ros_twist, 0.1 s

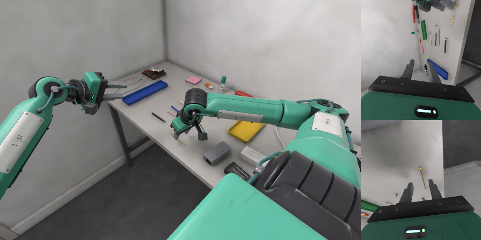R 477 -433 43, 34 -4 -94, 12 99 0, 42. L 633 -296 239, 3 -92 -39, 28 39 -88, 36. Camera 114 -63 573, 53 -53 -66, -71 -71 0

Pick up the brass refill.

right_twist: {linear: {x: -0.004, y: 0.007, z: -0.003}, angular: {x: -0.05, y: -0.05, z: 0.00}}
right_gripper: {position: 0.024}
left_twist: {linear: {x: 0.000, y: 0.000, z: 0.000}, angular: {x: 0.00, y: 0.00, z: 0.00}}
left_gripper: {position: 0.036}
